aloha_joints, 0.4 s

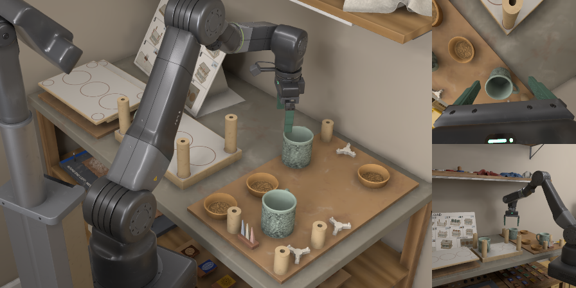R joints 6 46 64 0 70 50, 648 -128 154, 0 0 -100, 83 55 0, 106. Torso joints 498. Base. Camera -771 -671 1142, 72 38 -58, 47 -88 1
[0.107, 0.811, 1.115, 0.005, 1.217, 0.880, 0.97, 0.498, 0.000, 0.000, 0.000]

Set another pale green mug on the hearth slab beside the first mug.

[0.178, 0.866, 1.066, 0.005, 1.211, 0.797, 0.97, 0.498, 0.000, 0.000, 0.000]
